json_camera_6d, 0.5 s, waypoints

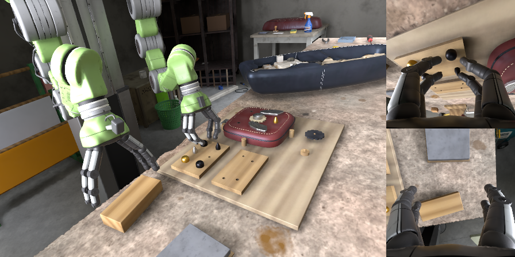R -151 113 549, 30 93 20, -69 36 -63, 126, tips 18 -74 147, 18 74 147, -18 74 147, -18 -74 147. L 40 30 814, 29 94 20, 83 -35 44, 34, tips 18 25 147, 18 -25 146, -18 -25 146, -18 25 146. Base. Camera 472, -12 -88 -47
{"right": {"position": [-0.151, 0.113, 0.549], "rotation": [0.658, -0.058, -0.751, -0.689, 0.357, -0.631], "gripper": 0.126, "thumb": [0.018, -0.074, 0.147], "index": [0.018, 0.074, 0.147], "middle": [-0.018, 0.074, 0.147], "ring": [-0.018, -0.074, 0.147]}, "left": {"position": [0.040, 0.030, 0.814], "rotation": [-0.479, -0.034, 0.877, 0.828, -0.351, 0.438], "gripper": 0.034, "thumb": [0.018, 0.025, 0.147], "index": [0.018, -0.025, 0.146], "middle": [-0.018, -0.025, 0.146], "ring": [-0.018, 0.025, 0.146]}, "base": [0.000, 0.000, 0.000]}

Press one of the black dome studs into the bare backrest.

{"right": {"position": [-0.151, 0.113, 0.549], "rotation": [0.658, -0.057, -0.751, -0.689, 0.357, -0.631], "gripper": 0.126, "thumb": [0.018, -0.074, 0.147], "index": [0.018, 0.074, 0.147], "middle": [-0.018, 0.074, 0.147], "ring": [-0.018, -0.074, 0.147]}, "left": {"position": [0.041, 0.039, 0.819], "rotation": [-0.479, -0.034, 0.877, 0.828, -0.351, 0.438], "gripper": 0.031, "thumb": [0.018, 0.022, 0.147], "index": [0.018, -0.023, 0.146], "middle": [-0.018, -0.023, 0.146], "ring": [-0.018, 0.023, 0.146]}, "base": [0.000, 0.000, 0.000]}
